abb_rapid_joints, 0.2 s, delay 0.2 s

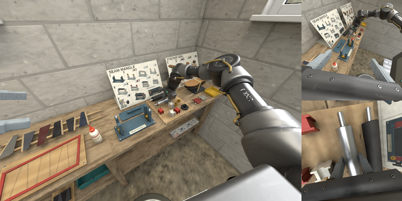R joints 102 28 -129 65 -47 21 -151, 695 -321 852, 21 15 -97, 94 25 25, 40. L joints 168 73 -126 142 -34 23 -56, 375 212 1217, 42 -75 -51, -88 -47 -3, 110. Torso joints 672. Base. Head -17 40. Camera 132 -25 1378, 73 -22 -65, -29 -96 0
T_ROB_R: MoveAbsJ [101.5,28.5,-128.8,65.4,-46.9,20.8,-150.6], vmax, fine, tool0;
T_ROB_R: g_MoveTo 39.5;
T_ROB_L: MoveAbsJ [167.6,72.7,-126.5,141.6,-33.8,22.7,-55.8], vmax, fine, tool0;
T_ROB_L: g_MoveTo 110.0;
Set_torso [672.5];
Set_base [0.0,0.0,0.0];
Set_head [-17.0,40.2];

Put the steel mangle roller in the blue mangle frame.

T_ROB_R: MoveAbsJ [107.4,29.1,-128.5,68.3,-51.1,22.8,-149.9], vmax, fine, tool0;
T_ROB_R: g_MoveTo 0.0;
T_ROB_L: MoveAbsJ [168.4,73.5,-126.2,142.1,-34.5,23.1,-55.5], vmax, fine, tool0;
Set_head [-17.1,40.4];
